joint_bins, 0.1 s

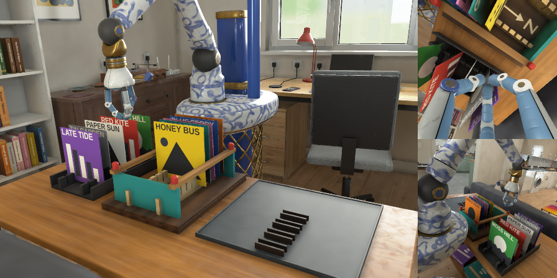R joints -5 28 -10 98 5 58 -8, 516 -15 248, -7 0 -100, 100 3 -7, 7, tips 0 -13 145, 10 5 145, -9 5 145. Torso joints 541. Base. Camera 1295 792 502, -80 -52 -30, -53 85 -4

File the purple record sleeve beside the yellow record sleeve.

136 135 127 119 130 130 121 27 128 128 128 128 128 128 128 128 128 128 128 128 128
